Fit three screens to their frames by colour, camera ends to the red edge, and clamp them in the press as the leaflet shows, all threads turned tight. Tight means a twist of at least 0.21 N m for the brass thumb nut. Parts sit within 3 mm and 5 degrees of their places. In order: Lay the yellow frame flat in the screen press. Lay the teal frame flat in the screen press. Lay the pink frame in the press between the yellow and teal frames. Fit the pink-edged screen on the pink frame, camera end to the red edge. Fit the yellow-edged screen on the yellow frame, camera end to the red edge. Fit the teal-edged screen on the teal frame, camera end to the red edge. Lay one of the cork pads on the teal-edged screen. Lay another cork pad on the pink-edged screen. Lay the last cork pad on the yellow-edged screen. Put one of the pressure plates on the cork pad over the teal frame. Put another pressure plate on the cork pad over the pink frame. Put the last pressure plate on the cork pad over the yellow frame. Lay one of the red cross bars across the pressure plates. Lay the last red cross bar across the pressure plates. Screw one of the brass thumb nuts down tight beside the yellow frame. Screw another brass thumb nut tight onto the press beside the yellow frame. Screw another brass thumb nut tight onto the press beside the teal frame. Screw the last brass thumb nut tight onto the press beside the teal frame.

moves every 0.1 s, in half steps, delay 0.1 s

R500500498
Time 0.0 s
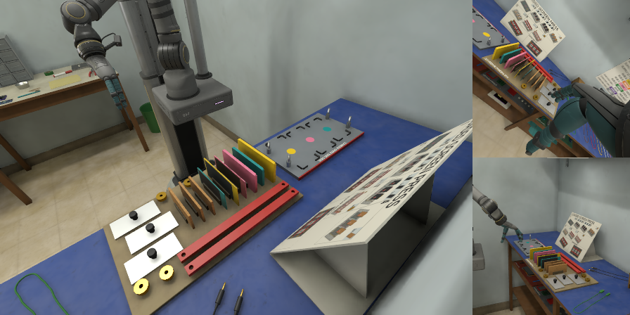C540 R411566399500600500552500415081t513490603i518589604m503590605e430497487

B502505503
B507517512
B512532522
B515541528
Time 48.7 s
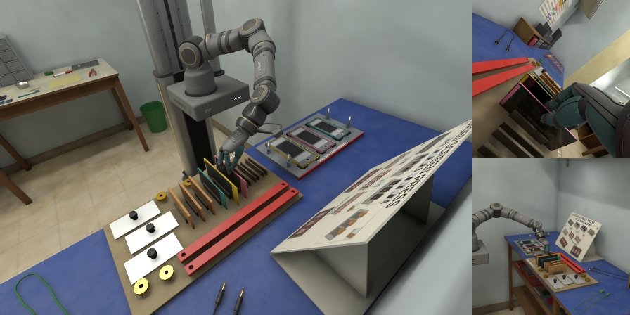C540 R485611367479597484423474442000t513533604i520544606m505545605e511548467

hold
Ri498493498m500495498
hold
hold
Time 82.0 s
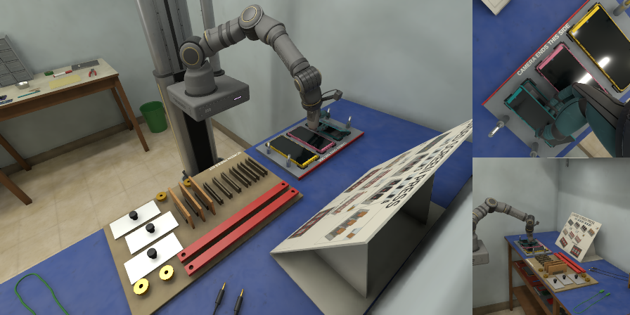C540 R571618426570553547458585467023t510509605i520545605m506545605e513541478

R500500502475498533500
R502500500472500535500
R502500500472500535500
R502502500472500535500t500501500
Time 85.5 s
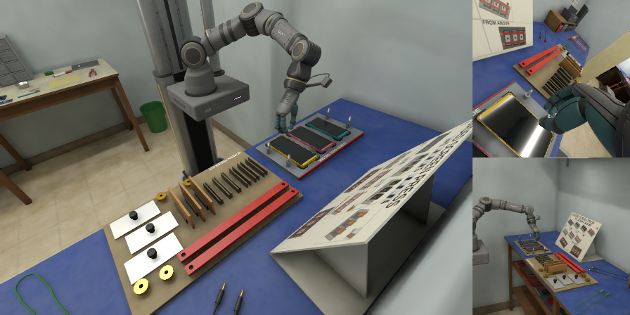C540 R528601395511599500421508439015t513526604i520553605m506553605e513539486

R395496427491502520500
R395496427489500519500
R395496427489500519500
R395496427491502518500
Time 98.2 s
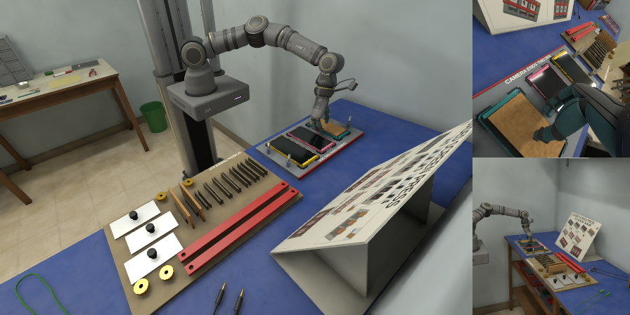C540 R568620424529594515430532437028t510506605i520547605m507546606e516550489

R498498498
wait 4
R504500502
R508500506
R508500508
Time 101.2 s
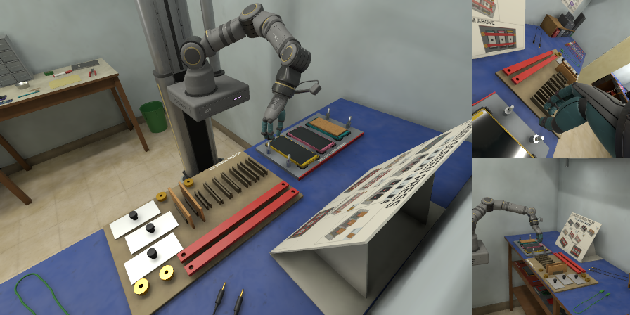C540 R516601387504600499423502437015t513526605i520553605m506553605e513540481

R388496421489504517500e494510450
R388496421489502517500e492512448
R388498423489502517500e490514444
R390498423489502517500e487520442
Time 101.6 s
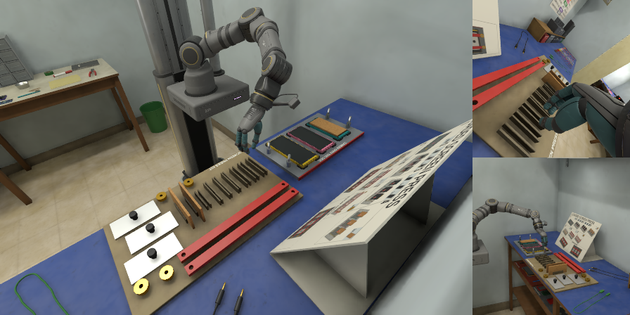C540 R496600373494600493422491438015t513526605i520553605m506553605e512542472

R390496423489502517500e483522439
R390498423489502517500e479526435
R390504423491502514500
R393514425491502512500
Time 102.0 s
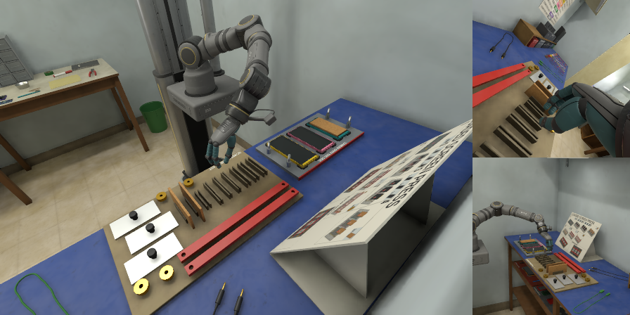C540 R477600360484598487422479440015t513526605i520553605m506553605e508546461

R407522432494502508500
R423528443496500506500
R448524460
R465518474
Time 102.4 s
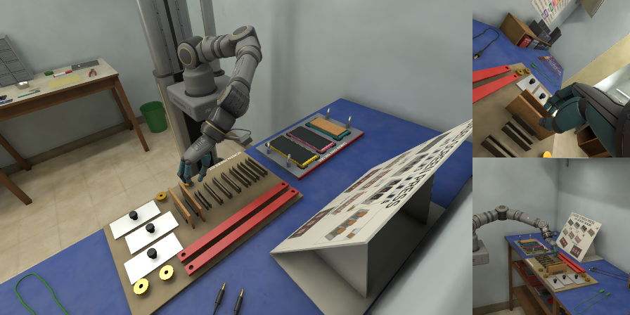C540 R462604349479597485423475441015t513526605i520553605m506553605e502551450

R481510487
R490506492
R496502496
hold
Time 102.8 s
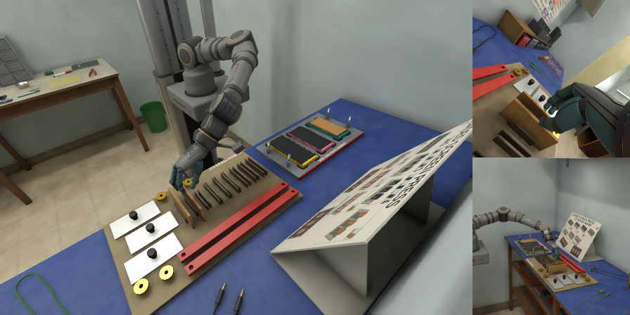C540 R460606347479597485423474441015t513526605i520553605m506553605e500552448

hold
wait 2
R500516502e500502498
R498534502498502500500e498504496
R498546502
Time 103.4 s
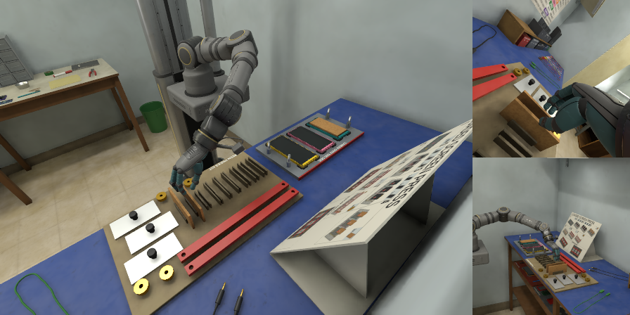C540 R460608347479597485423474442015t513526605i520553605m506553605e500553448

R498542500
R500528500
hold
hold
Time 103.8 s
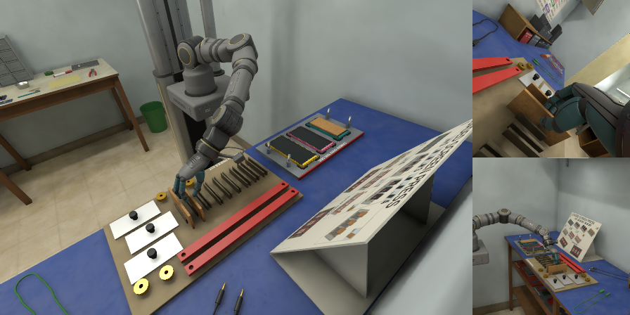C540 R460614347479596484423474442015t513526605i520553605m506553605e500555447

hold
Rt500503500i500497500m500497500
Rt500506500i500495500m500494500
Ri500495500
Rt500506500i500494500m500494500
Rt500505500i500494500m500494500
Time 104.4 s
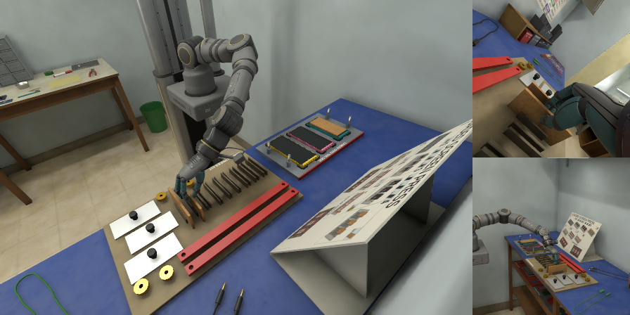C540 R460614347479596484423474442005t513531605i520549606m506548606e500555447

Rt500501500i500494500m500499500
Rt500505498i499498499m499497498
Rt501510496i499497498m499496497
Rt501514495i498495497m499494497
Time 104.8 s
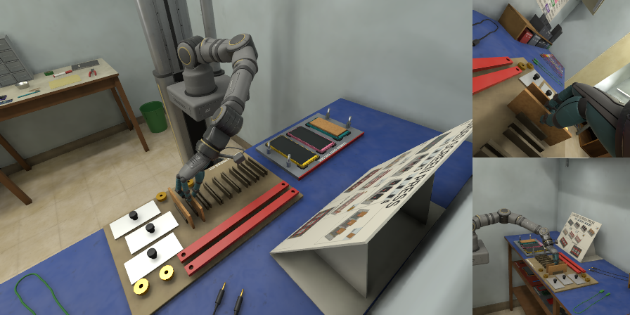C540 R460614347479596484423474442003t513530605i520546607m505546606e500555447

Ri499496497m500495498
R498500500t501513496m500496498
hold
hold
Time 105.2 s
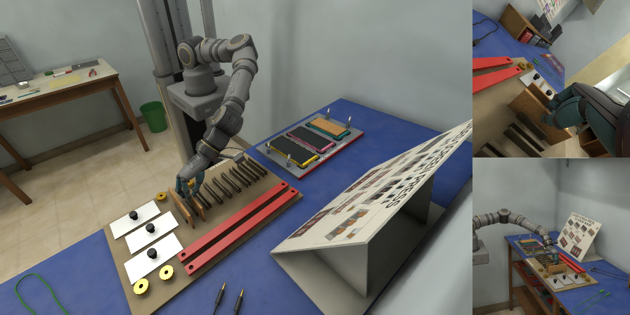C540 R460614347479597484423474442002t513532605i520546606m506546606e500555447

hold
R500476500
R500450500
R502424500500500498500
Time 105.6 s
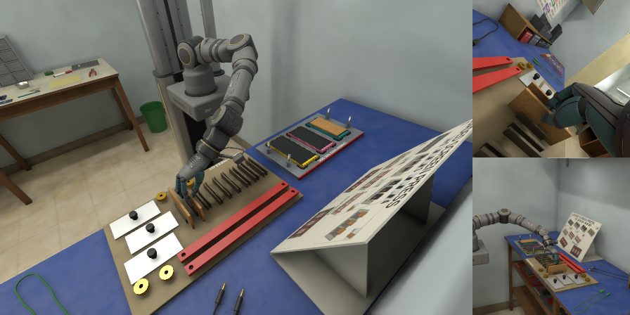C540 R460612347479597484423474442002t513533605i520547605m506547606e500553448

R506418506502500496500
R529428521509500488500
R556448540517500479500
R581474556523500471500
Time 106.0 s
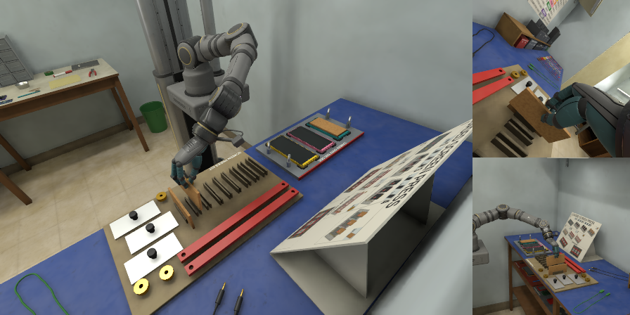C540 R463599349484598487422479442002t513533605i520547605m506547606e500543450

R591492564527500467500
R597502568528500465500
R599504568528500463500
R599504568528500463500
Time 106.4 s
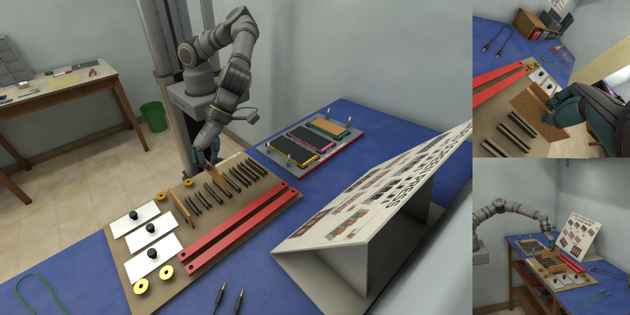C540 R479597361503600501420503440002t513533605i520547605m506547606e500535456

R599504568528500463500
R597506570530500463500
R597506570530502461500
R599508570530502461500
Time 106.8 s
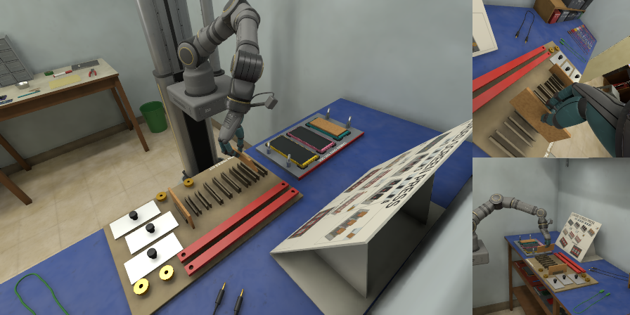C540 R497598374525595518424530443002t513533605i520547605m506547606e499529460

R599508568528502463500e503492514
R599508568528500463500e509500514
R599508570528500463500e515506515
R599508570528500461500e513506513
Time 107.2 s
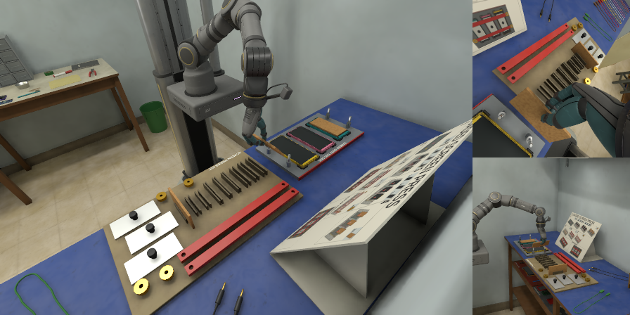C540 R515599386545583533433555451002t513533605i520547605m506547606e500528462

R599510570528500463500e515510513
R599510568528500463500e515512511
R599512570528500463500e519518511
R595522566526502465500e521522513
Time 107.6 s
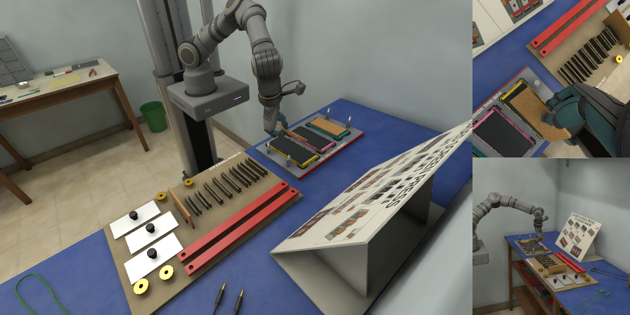C540 R533600399561565545448576462002t513533605i520547605m506547606e503530465

R587536562523502471500e527532515
R572550551515500481500e529540515
R554556538508500490500
R535546524
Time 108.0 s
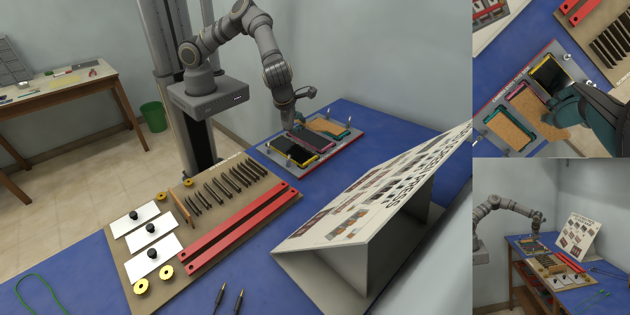C540 R548606410570549552460587472002t513533605i520547605m506547606e507536468

R519532515
R510520508
R504512504
R502506500
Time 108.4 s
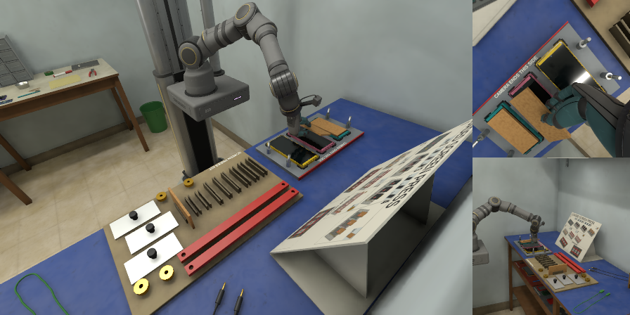C540 R552612412571547552461588472002t513533605i520547605m506547606e509538468

hold
hold
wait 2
R496510496500496502500
R494520492498490506500
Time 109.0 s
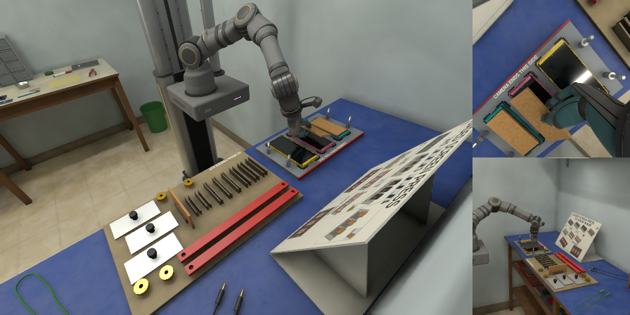C540 R552612412571548552461588472002t513533605i520547605m506547606e509539468

R494526492498490506500
R498522494498494504500
R498516498498498504500
R500510498496500504500
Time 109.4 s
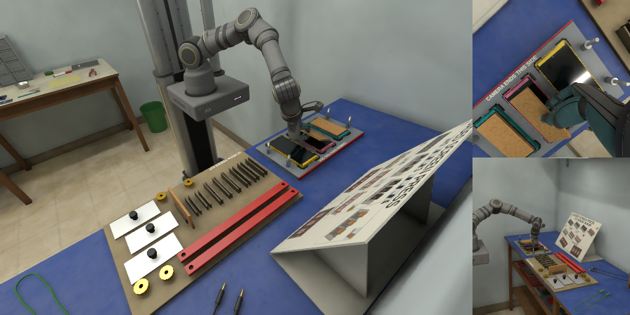C540 R551616411567550555460586470002t513533605i520547605m506547606e509542466

R500504498490500510500
R500500500487500517500
R500498502483500523500
R500498502481500525500
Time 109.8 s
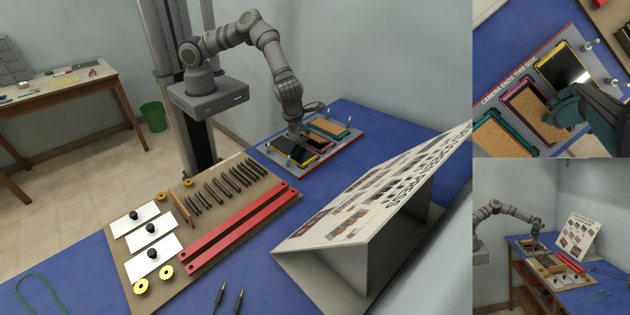C540 R551618411563558552454582465002t513533605i520547605m506547606e511542470

R502498500483500523500
R500500500485500519500
R500500500t502511496i499494498m499494497
R500500500496500506500
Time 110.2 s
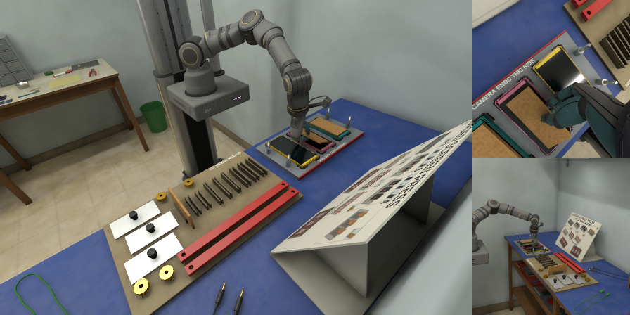C540 R551618411555570545444571457002t513533605i520547606m506547606e513544474

hold
hold
hold
Rt500496500i500501500m500499500
Rt500492501i500501500m500499500
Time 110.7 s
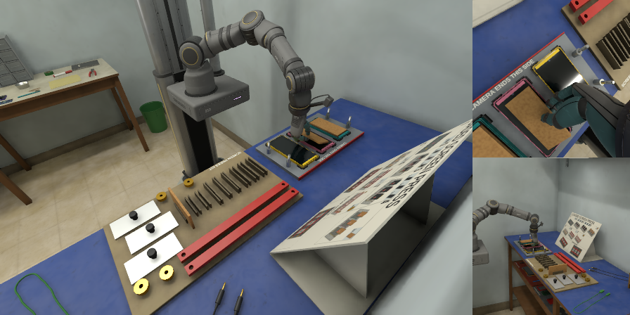C540 R551618411554572545443570457003t513532604i521548606m505548606e513544474

Rt501490502i500499500m500499500
Rt501490501i500499500m500500499
Rt499490501
Rm500501500
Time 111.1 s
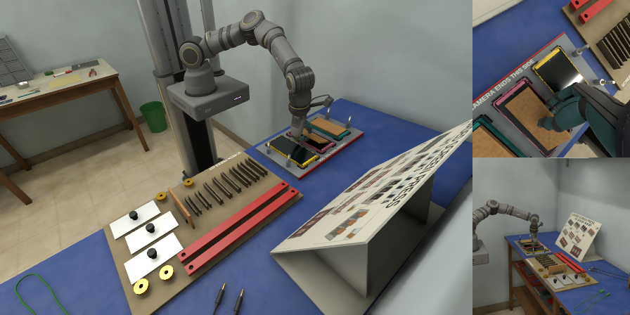C540 R551618411553572545443570457014t513521606i521547606m505547605e513544474

Rt498493500
Rt498494500
Rt498495499
Rt498495499
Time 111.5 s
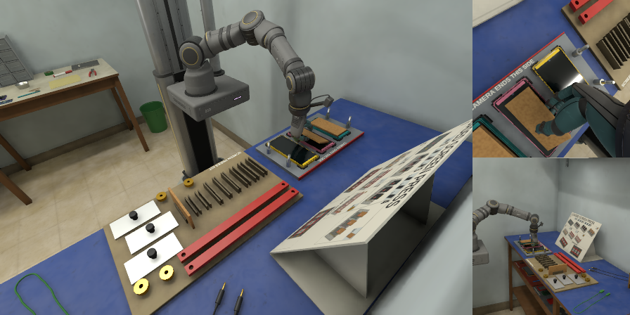C540 R551618411553572545443570457022t511514606i521547606m505548606e513544474

Rt499495499
Rt499494499
Rt499495499
R498500500498500502500
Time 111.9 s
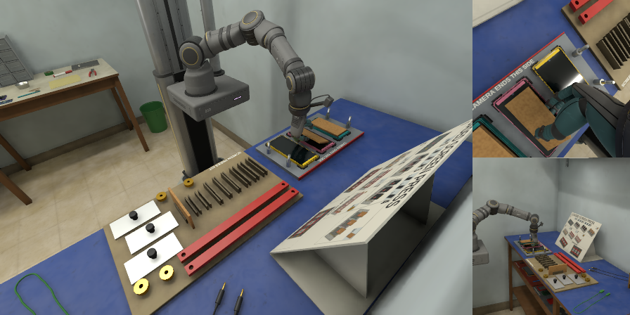C540 R551618411553572545443570457028t510508605i521547606m505548606e513544474

R500500500491500512500
R500500500481500525500
R502500502476498535500
R502502502472500537500e511518530
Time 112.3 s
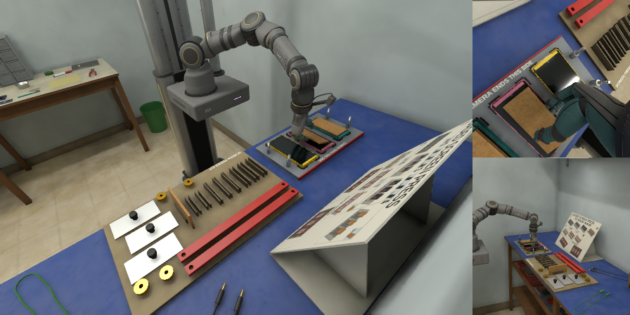C540 R551618411544581538435559451029t509506604i521547606m505548606e514546478

R502504504472500539500t500501500e507512522
R502502502472500535500e503504520
R498500500473500519500e503494524
R494500498476500503500
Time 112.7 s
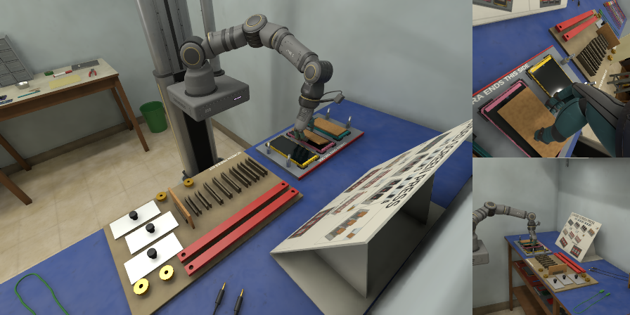C540 R551619411526594523426535443028t510507604i521547606m505548606e515548482

R490500498482500491500
R488500497486500491500
R490500494
R492498494
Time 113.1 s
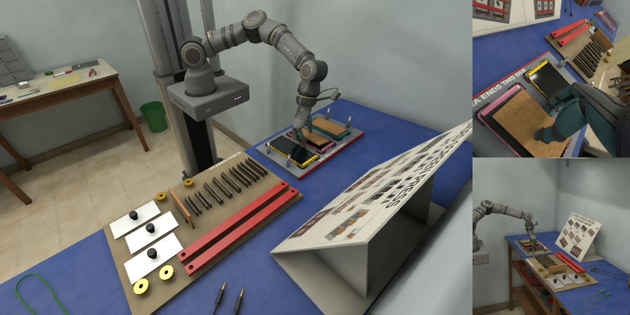C540 R549619410531594514427533440028t510507604i521547606m505548606e515545487

hold
hold
R498500498
hold
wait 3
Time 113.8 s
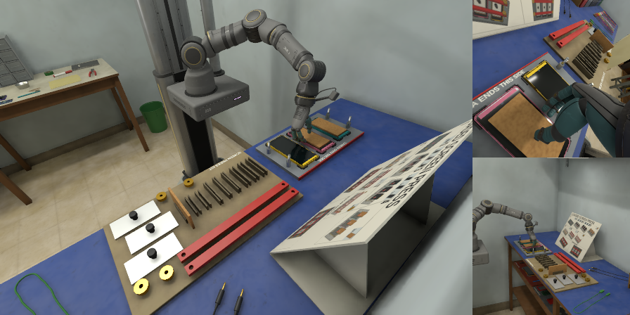C540 R549619410531594514427533440028t510507604i521547606m505548606e515545487

R496480496t503511500i499506499m500505499
R494458494t503516500
R490430492t503517500i500505500
R490414492t502503500i500501500m500500499
R490404492t501503500i500501500m500501500
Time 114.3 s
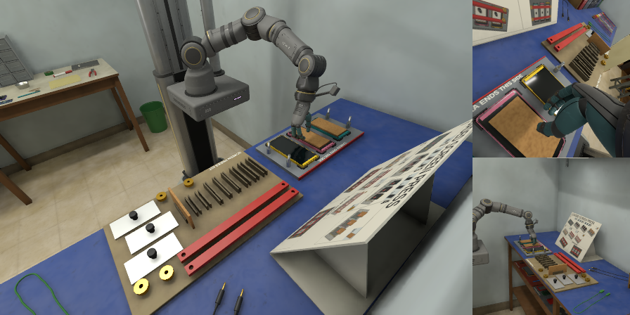C540 R548612409531594514427533440018t512522605i520553605m505552605e514540488

R492404494t500502500i500499500
R494418496500500500500t500508499i500498500m500499500
R498438498t500503500i500500501m500500501
R498464498t500503499i500499500m500499500
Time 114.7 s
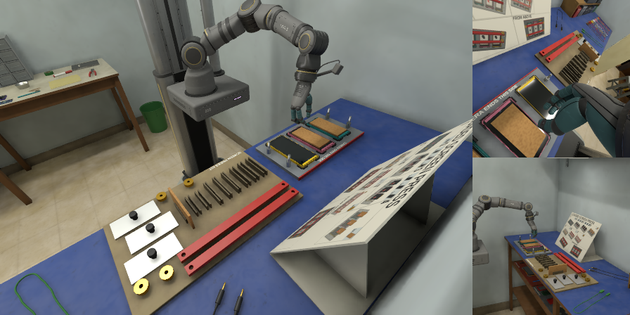C540 R547596408531594514427533440014t513525604i520552605m505552605e511535488

Rt499500500i500501500m500501500
hold
hold
Ri500501500
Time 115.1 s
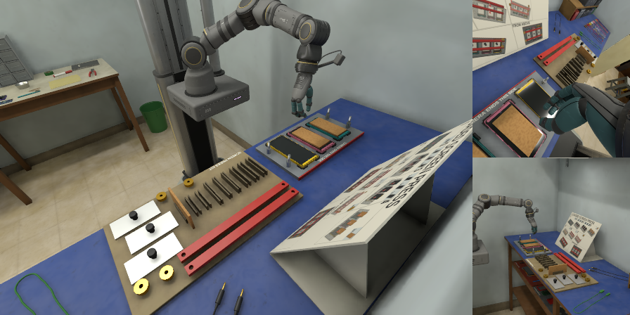C540 R547593408531594514427533440014t512526604i520552605m505553605e511534488

R498494498498502500500e496490500
R492480496496504498500t501500500
R484458491492510496500
R471434487486516497500e481466515
R459410484482522495500e473454517
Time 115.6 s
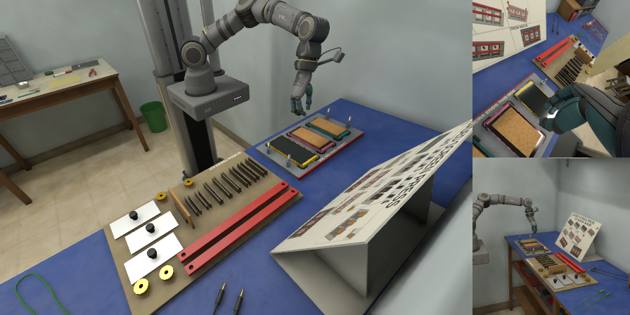C540 R545589407532594510426532441015t513526604i520553605m505553605e509530489

R443390481478528493500e461442522
R423378477478534491500e453436524
R401374476477542489500e441430523
R377376475477548487500e427424521
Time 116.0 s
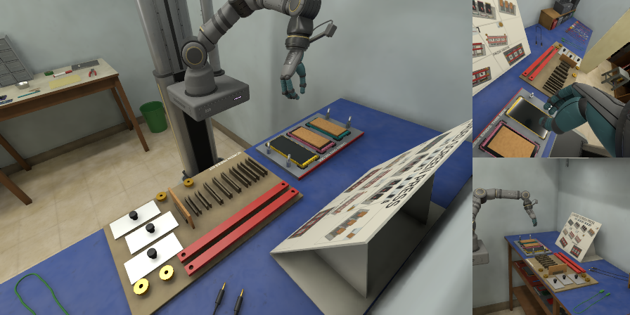C540 R535570404537593491418528451015t513526604i520553605m505553605e501519493

R353386476479554485500e413424516
R331408475485558485500e400424508
R311438476491562486500e390430495
R299478477499564488500e379436481
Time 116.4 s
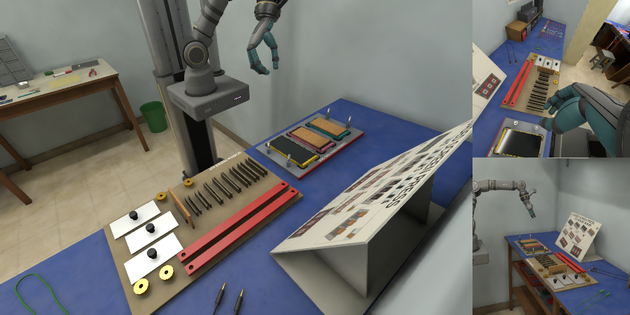C540 R510550399539587469409532476015t513526604i520553605m505553605e484506495

R297518479506562492500e372448468
R321534472508546494500e370460454
R370518450502516496500e377476443
R415500424496486498500
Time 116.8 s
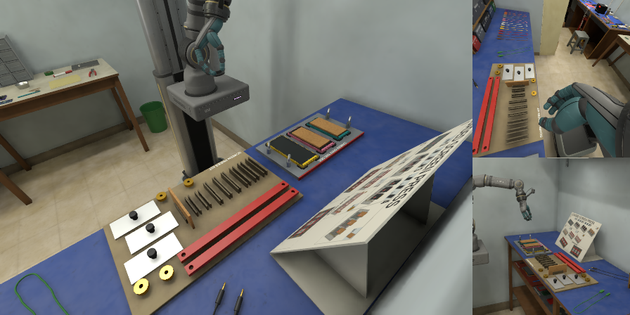C540 R476552394532585458408538507015t513526604i520553605m505553605e462498488

R442504404496472502500e414504418
R451530396500468510500e436516405
R461562396505466520500e461526396
R470586399507466528500e485536395
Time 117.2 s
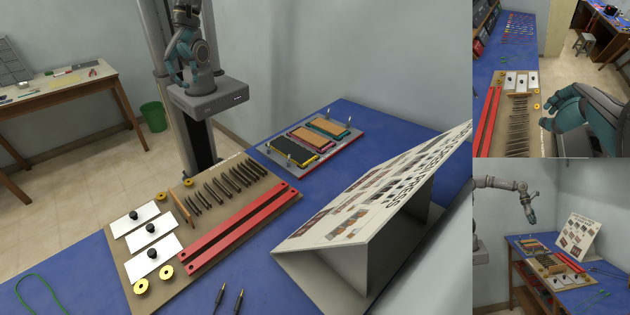C540 R465554379537586463407537493015t513526604i520553605m505553605e449500473

R478600409510466536500e507542398
R484608419512466542500e526546405
R493606430512464548500e540548414
R499598440510464550500e551550428
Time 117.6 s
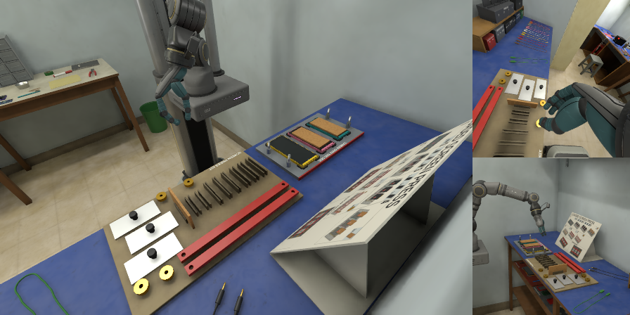C540 R461572364524594476405518475015t513526604i520553605m505553605e452508455

R506586448508464550500e557550441
R510570454506464548500e560548453
R512556461504468546500e559542465
R515542467502470540500e553536476
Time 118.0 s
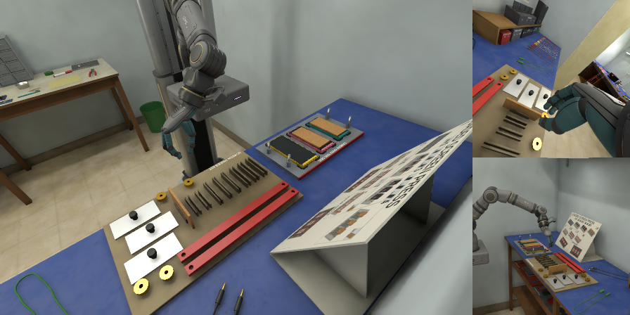C540 R461587355499599485411492455015t513526604i520553605m505553605e462517445

R513530475502476534500e543530482
R511518481501482526500e534524489
R509510488501488518500e524516493
hold
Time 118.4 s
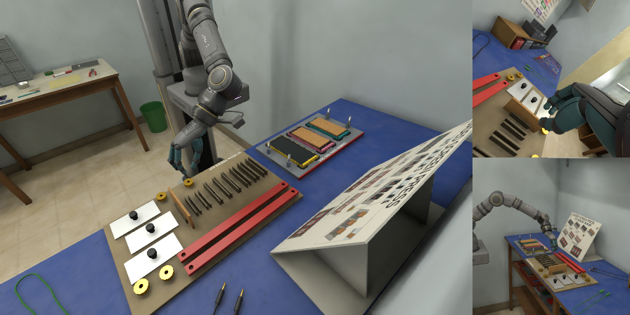C540 R463592351482597485421476443015t513526604i520553605m505553605e468521443

hold
hold
R498504498
R496522496
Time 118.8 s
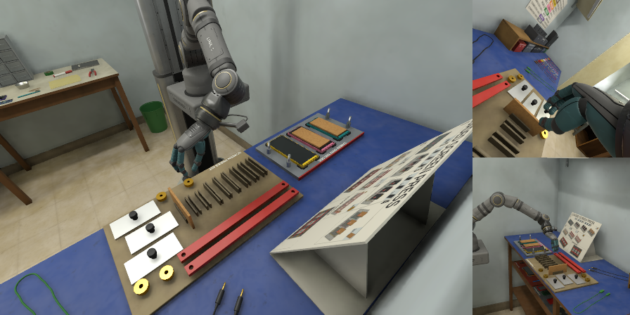C540 R463593350480597485423474442015t513526604i520553605m505553605e469522443

R492542492500498500500
R475556483
R463556472
R455544468498500500500
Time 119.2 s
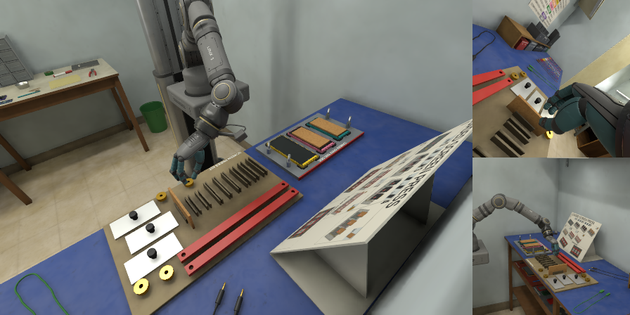C540 R460601348480597485423474441015t513526604i520553605m505553605e469526439

R461530470
R473518479
R479510485
R490506490
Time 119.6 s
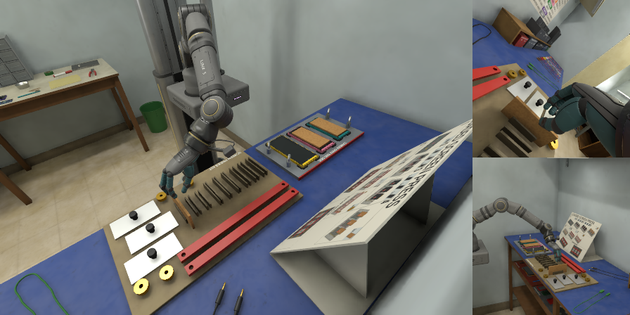C540 R454606343480597484423474441015t513526604i520553605m505553605e467530436

R494504494
R496502498
hold
hold
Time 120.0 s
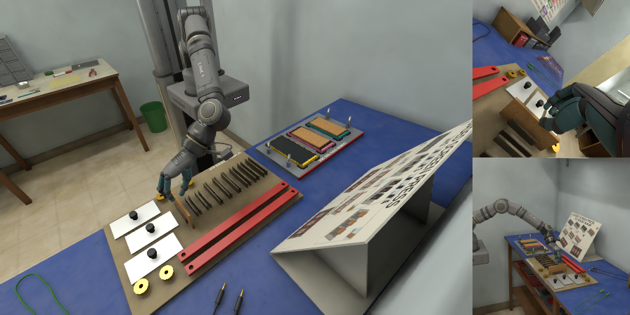C540 R453606343480597484423474441015t513526604i520553605m505553605e467531436

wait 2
R500516500
R500532500502502502500
R500542500
R502538500
